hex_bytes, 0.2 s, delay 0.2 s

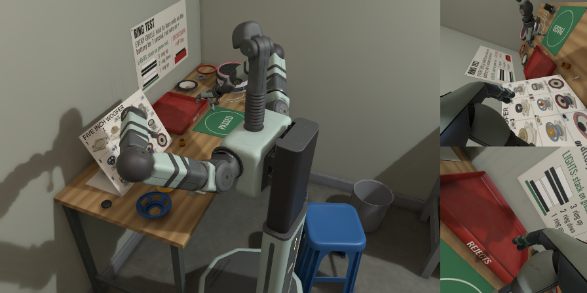R -70 990 1636, -11 97 20, -85 -20 48, 81, tips 13 -10 103, 20 89 104, 5 89 106, -8 34 56. L -298 781 1124, -29 91 29, -19 24 -95, 81, tips 13 11 103, 20 -88 104, 6 -90 105, -8 -34 55. Base. Camera 1089, 0 61 79, 100 -1 0

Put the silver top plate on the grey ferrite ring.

7FC7FF8028008008000008008008008008008008008008008008008008057F77FE8008008000008008008008008008008008008008008008009E2712824
